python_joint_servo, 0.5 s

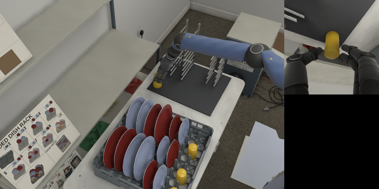R joints 87 6 -113 37 -50 21 -9, 1122 -13 841, 24 28 -93, -77 63 -1, 57, tips 0 -40 177, 15 39 178, -15 39 178. Torso joints 720. Base. Camera -47 712 2219, 59 -30 -75, -47 -88 -1
arm.servo_j([1.521, 0.097, -1.976, 0.638, -0.877, 0.367, -0.161])
arm.gripper.move(0.057)
arm.move_thumb(0.000, -0.040, 0.177)
arm.move_index(0.015, 0.039, 0.178)
arm.move_middle(-0.015, 0.039, 0.178)
torso.move(0.720)
base.move(0.000, 0.000, 0.000)

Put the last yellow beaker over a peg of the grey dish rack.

arm.gripper.move(0.039)
arm.move_thumb(0.000, -0.031, 0.177)
arm.move_index(0.015, 0.030, 0.178)
arm.move_middle(-0.015, 0.030, 0.178)
